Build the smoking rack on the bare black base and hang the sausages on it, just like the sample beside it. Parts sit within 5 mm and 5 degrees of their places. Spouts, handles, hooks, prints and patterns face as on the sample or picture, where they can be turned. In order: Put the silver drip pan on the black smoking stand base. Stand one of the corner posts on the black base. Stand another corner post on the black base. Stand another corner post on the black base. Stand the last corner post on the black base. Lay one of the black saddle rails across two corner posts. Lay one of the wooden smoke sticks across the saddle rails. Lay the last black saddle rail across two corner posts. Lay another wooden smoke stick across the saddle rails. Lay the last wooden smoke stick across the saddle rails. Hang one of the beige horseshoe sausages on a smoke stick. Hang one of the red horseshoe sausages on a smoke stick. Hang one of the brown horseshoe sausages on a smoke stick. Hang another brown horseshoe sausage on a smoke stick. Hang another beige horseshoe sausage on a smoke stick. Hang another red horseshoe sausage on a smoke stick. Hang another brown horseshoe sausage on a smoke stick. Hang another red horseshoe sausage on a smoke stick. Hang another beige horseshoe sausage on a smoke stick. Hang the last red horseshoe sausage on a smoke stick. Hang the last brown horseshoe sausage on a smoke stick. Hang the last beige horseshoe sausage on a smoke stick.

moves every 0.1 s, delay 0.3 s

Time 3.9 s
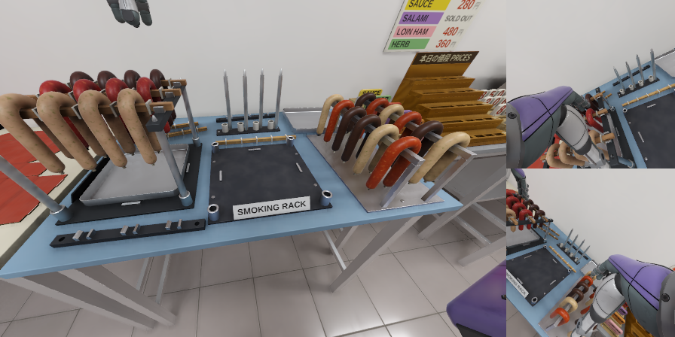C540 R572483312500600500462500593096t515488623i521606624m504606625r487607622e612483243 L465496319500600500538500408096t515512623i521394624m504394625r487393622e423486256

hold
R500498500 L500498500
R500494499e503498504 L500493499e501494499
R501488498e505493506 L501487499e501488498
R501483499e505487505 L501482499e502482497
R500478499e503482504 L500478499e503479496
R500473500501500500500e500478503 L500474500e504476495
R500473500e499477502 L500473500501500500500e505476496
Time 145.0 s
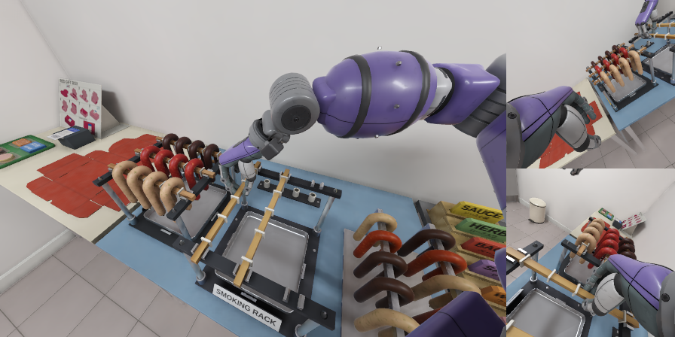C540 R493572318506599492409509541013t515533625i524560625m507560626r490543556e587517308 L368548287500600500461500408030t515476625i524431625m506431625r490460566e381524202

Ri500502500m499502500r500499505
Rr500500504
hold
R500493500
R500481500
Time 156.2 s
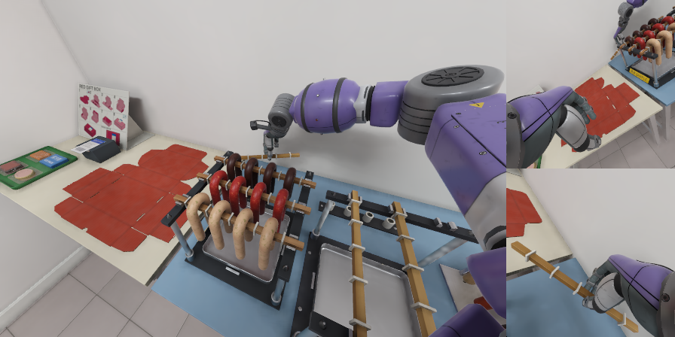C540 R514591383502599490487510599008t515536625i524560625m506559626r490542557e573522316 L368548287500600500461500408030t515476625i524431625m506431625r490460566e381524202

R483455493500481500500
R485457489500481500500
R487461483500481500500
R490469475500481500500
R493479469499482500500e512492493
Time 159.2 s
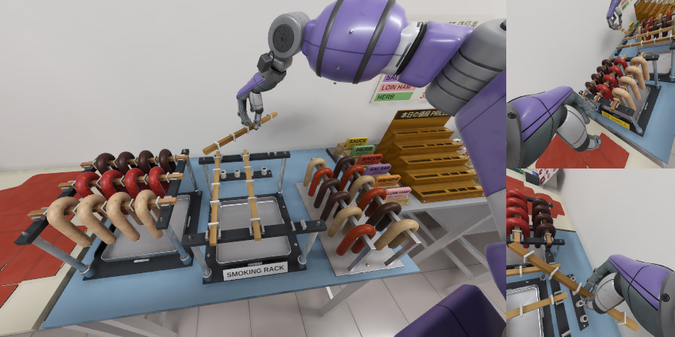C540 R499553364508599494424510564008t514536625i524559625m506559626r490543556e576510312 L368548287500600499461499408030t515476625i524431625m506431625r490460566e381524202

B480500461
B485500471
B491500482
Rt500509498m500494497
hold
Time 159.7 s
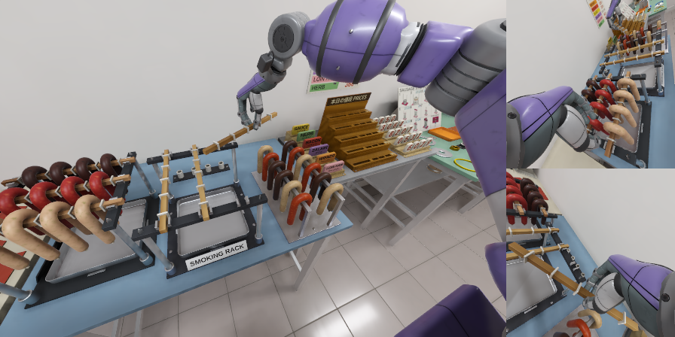C540 R499553364508599494423510564008t514536625i524559625m506559626r490543556e577510312 L368548287500600499461499408030t515476625i524431625m506431625r490460566e381524202

hold
hold
hold
R496500497500495500500
R490502494500490500500
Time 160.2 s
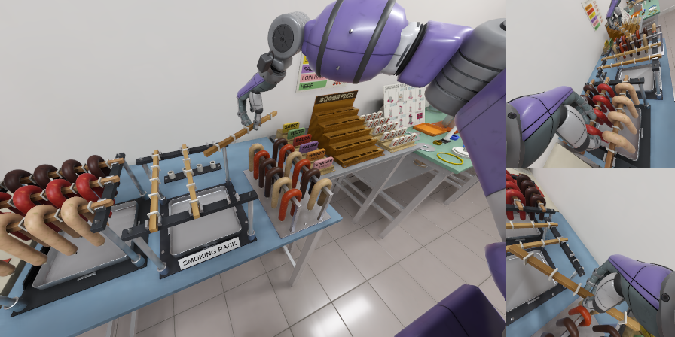C540 R499553364508599493424510564008t514536625i524559625m506558625r490543556e577510312 L368548287500600500461499408030t515476625i524431625m506431625r490460566e381524202

R486503491499486500500
R485503490499483501500
R484503489499481501500
R484503489499482501500
R483503489499482500500
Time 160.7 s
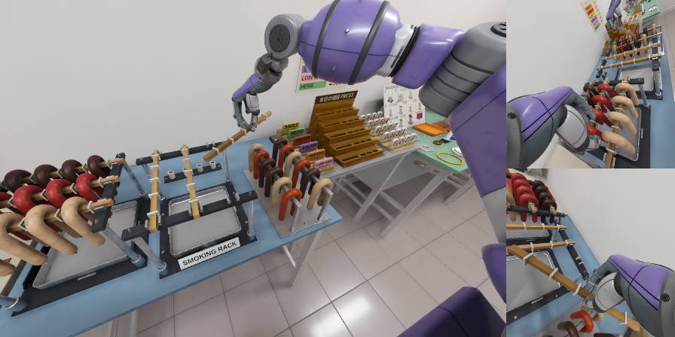C540 R496554362509599494416511553008t514536625i524559625m506558625r490543556e575511313 L368548287500600500461500408030t515476625i524431625m506431625r490460566e381524202

R484504489499482500500
R483504489499482500500e484503505
R483505489499482501500e483502505
R482505489499482500500
R482507488499482500500
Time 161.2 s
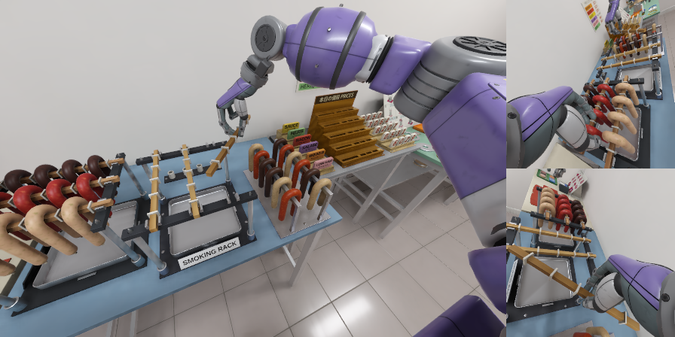C540 R487556356510599496403511522008t514536625i524559625m506558625r490543556e568515316 L368548287500600500461500408030t515476625i524431625m506431625r490460566e381524202

R483508488499482500500
R486510490499483500500
R489510493499482500500
R492510495499483500500
R495512497499486500500
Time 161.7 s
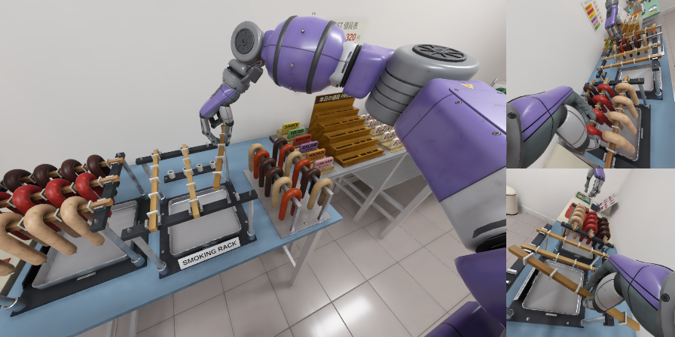C540 R479558350510599497401510491008t514536625i524559625m506558625r490543556e558517318 L368547287500600500461500408030t515476625i524431625m506431625r490460566e381524202

R498513498499489500500
R499509499
hold
R500500500501500499500
hold
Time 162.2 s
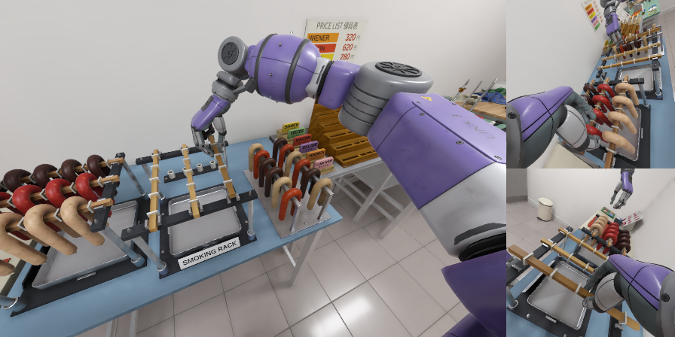C540 R474565347511599499409510461008t514536625i524559625m506558625r490543556e550522320 L368547287500600500461500408030t515476625i524431625m506431625r490460566e381524202

R500499500500500500500
R500500500
R500501501
R499503501499500501500
R499503501
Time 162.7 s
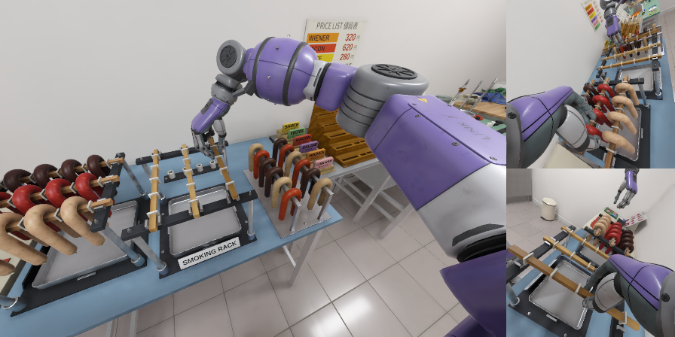C540 R474565347512599500409511460008t514536625i524559625m506558625r490543556e550522320 L368547287500600500461500408030t515476625i524431625m506431625r490460566e381524202

R499503501e500498499
R500503500
R500504500
R500506500
R500505500500500501500
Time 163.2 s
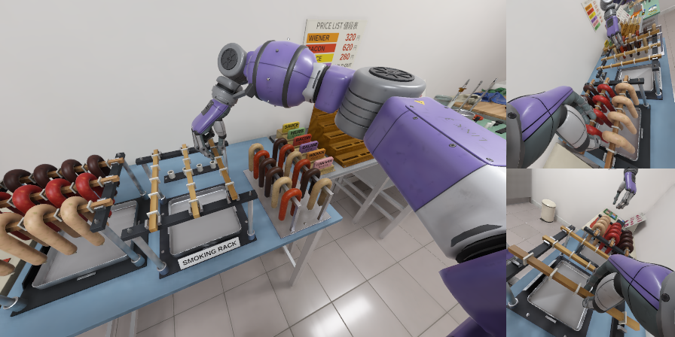C540 R474567347511599498409509460008t514536625i524559625m506558625r490543556e549523320 L368548287500600500461500408030t515476625i524431625m506431625r490460566e381524202

R500505500
R500506500
R500505500
R500505500
hold
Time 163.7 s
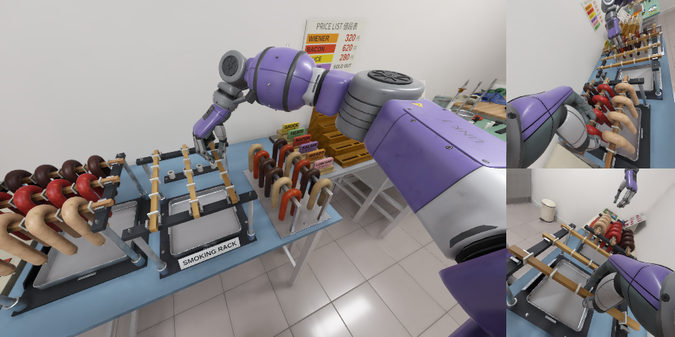C540 R474570347510599499409509460008t514536625i524559625m506558625r490543556e550524320 L368548287500600500461500408030t515476625i524431625m506431625r490460566e381524202

hold
hold
Rt501505499i500498499m500497499
Rt501500500i500499500m500499500
Rt500499500i500501500m500501500
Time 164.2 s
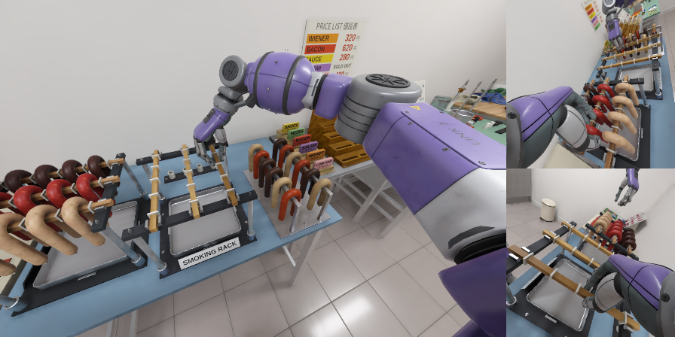C540 R474572348510599499409509460008t514536625i524559625m506558625r490543556e550525320 L368548287500600500461500408030t515476625i524431625m506431625r490460566e381524202

Rt499499500i500502500m500502500
Rt499498500i500503500m500503500
Rt500498500i500503500m500503500
Rt500491499i500508500m500508500r500498504
Rt501491499i500509500m500508500r500497506
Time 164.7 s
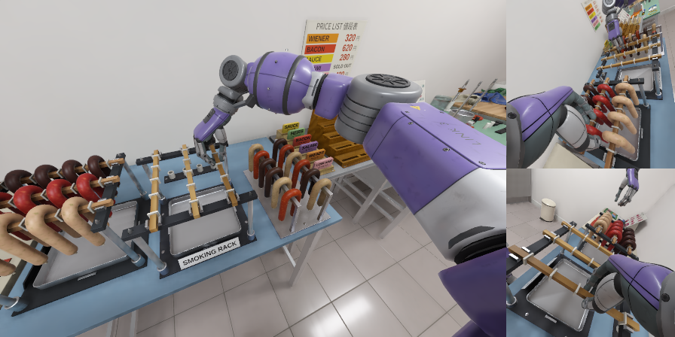C540 R474572348510599499409509460011t515534626i524560625m507559626r490543556e550525320 L368548287500600500461500408030t515476625i524431625m506431625r490460566e381524202

Ri500506500r500497507
Ri500501501m500502500r500499506
Ri500499500r500500504
hold
R500492500500501500500r500500501
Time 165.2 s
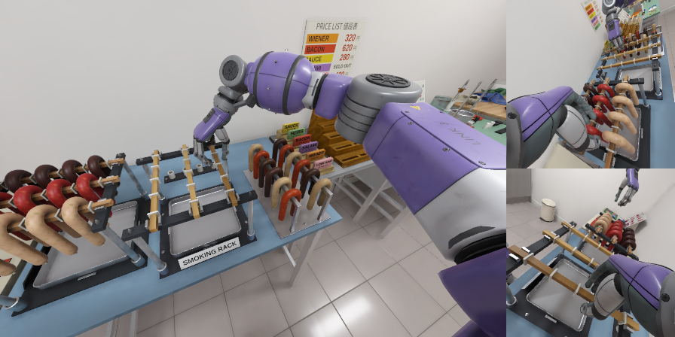C540 R474572348510599499409509460030t515525625i524570625m507569626r490540561e550525320 L368548287500600500461500408030t515476625i524431625m506431625r490460566e381524202

R501479501500502500500t500501500r500500501
R502473503500506500500
R504478506500513500500
R506485509500517501500e514488498
R508490511500518501500
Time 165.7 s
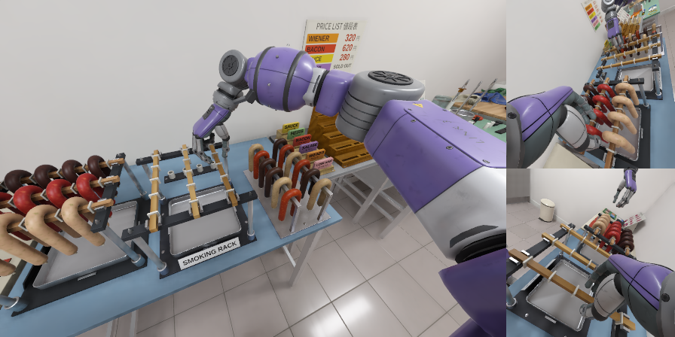C540 R474568348510599498408509461030t515524624i524569625m507569626r490540566e550524320 L368548287500600500461500408030t515476625i524431625m506431625r490460566e381524202

R509493513500519501500
R511494516501519501500
R513498518501518500500
R515502522501518500500
R516505523501518501500
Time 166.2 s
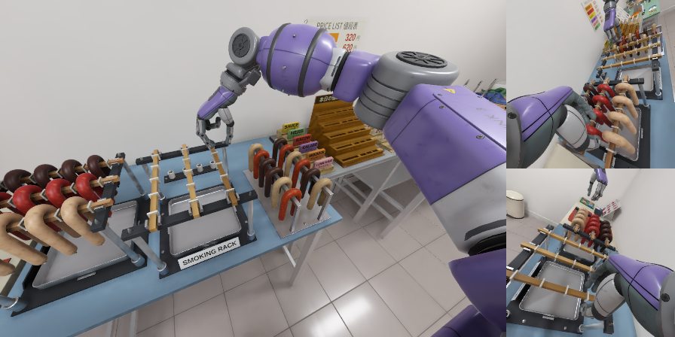C540 R477560352509600496401508485030t515525624i524569625m507569626r490540566e557518319 L368548287500600500461500408030t515476625i524431625m506431625r490460566e381524202

R516508522501519501500
R514509520500518500500e510497497
R513510520501518500500
R513509520501518500500
R513511519501519500500
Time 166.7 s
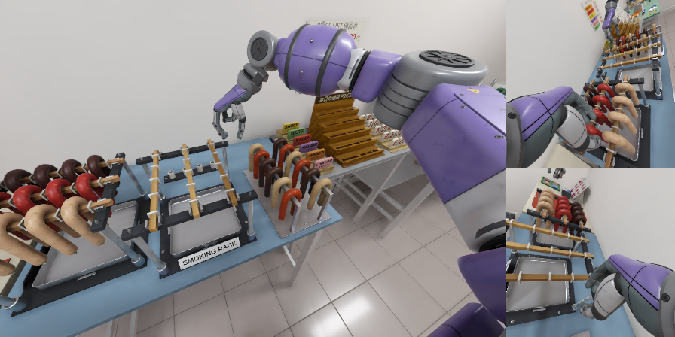C540 R485561364505600495403506523029t515525624i524569625m507569626r490540566e564518318 L368548287500600500461500408030t515476625i524431625m506431625r490460566e381524202

R512511518501519501500
R513511518501518500500
R513511518501518500500
R512511518501518500500
R512511518501519500500
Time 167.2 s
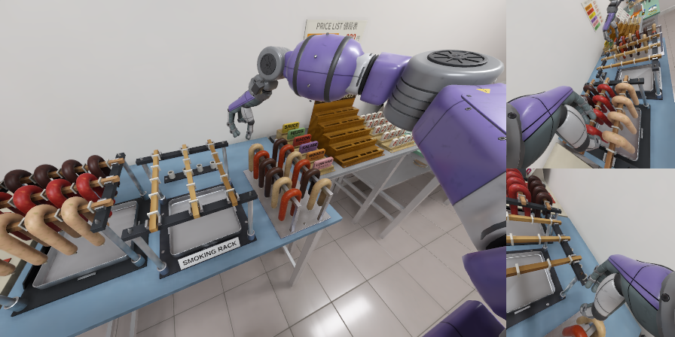C540 R491566374503600494417506555029t515525624i524569625m507569626r490540566e567518317 L368548287500600500461500408030t515476625i524431625m506431625r490460566e381524202

R512511517501519500500e498496500
R511511517501518500500
R512512517501518499500
R510514515501516499500
R507513511501511500500
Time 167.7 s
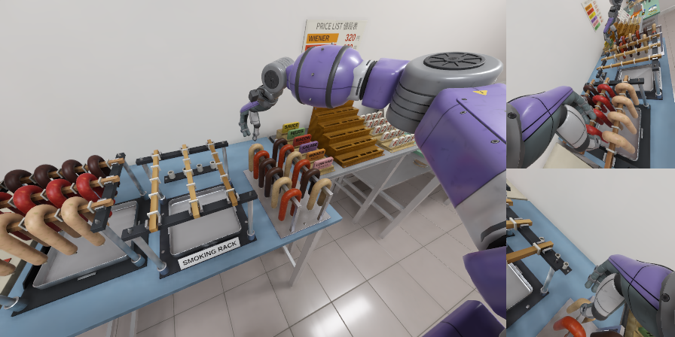C540 R497572383501600494438505578029t515525624i524569625m507569626r490540566e567518317 L368548287500600500461500408030t515476625i524431625m506431625r490460566e381524202

R504510506501506500500
hold
R500501500
hold
R500500500
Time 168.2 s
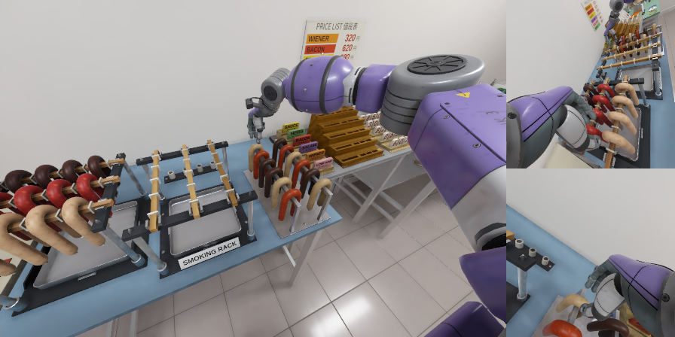C540 R502579391500600496461504592029t515525624i524569625m507569626r490540566e565520318 L368548287500600500461500408030t515476625i524431625m506431625r490460566e381524202

R500502500
R501507500
R501512500501499499500
R501514500
R500514500
R500513500
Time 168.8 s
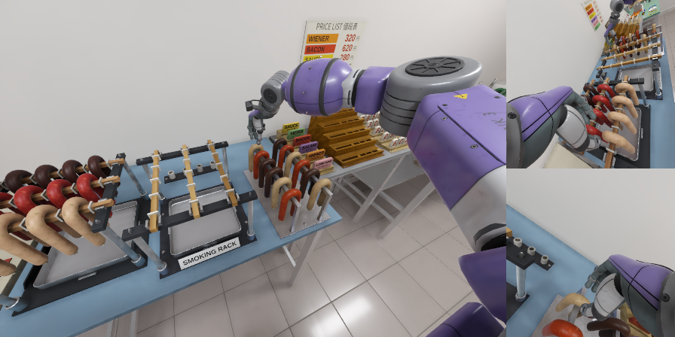C540 R503581391500600496462504592029t515525624i524569625m507569626r490540566e565520318 L368548287500600500461500408030t515476625i524431625m506431625r490460566e381524202

R500510500
hold
R500501500
hold
hold
